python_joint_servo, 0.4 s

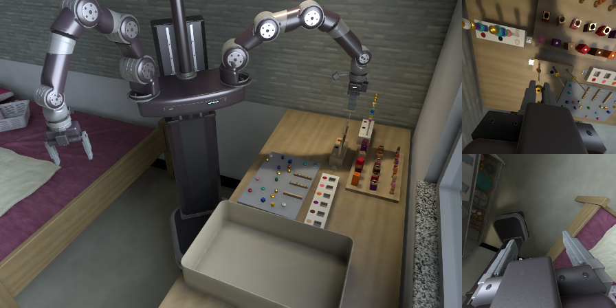R joints 46 12 33 99 0 36 -46, 309 -446 301, 0 0 -100, 0 -100 0, 94. L joints 75 50 15 69 0 46 -24, 187 672 233, 0 0 -100, 77 -63 0, 16. Torso joints 819. Base. Camera 1321 -139 951, -79 18 -59, 26 97 -4
right.servo_j([0.804, 0.213, 0.581, 1.722, 0.000, 0.627, -0.804])
right.gripper.move(0.094)
left.servo_j([1.314, 0.871, 0.267, 1.198, -0.002, 0.806, -0.428])
left.gripper.move(0.016)
torso.move(0.819)
base.move(0.000, 0.000, 0.000)

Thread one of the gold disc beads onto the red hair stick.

left.servo_j([1.315, 0.912, 0.278, 1.178, -0.002, 0.774, -0.428])
left.gripper.move(0.000)
